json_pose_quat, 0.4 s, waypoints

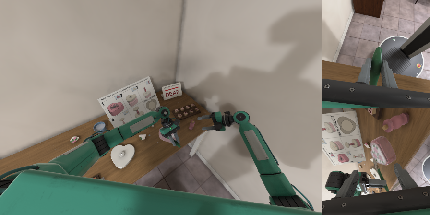R 568 -197 179, 14 82 -56, -29 -51 -81, 75. L 450 -44 119, -50 -47 -73, -68 74 0, 21. Base. Camera 134 8 780, 67 8 -74, 12 -99 0
{"right": {"position": [0.568, -0.197, 0.179], "rotation": [0.469, -0.868, 0.164, 0.010], "gripper": 0.075}, "left": {"position": [0.450, -0.044, 0.119], "rotation": [0.342, 0.337, -0.867, 0.135], "gripper": 0.021}, "base": [0.000, 0.000, 0.000]}

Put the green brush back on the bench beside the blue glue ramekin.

{"left": {"position": [0.450, -0.042, 0.107], "gripper": 0.000}}
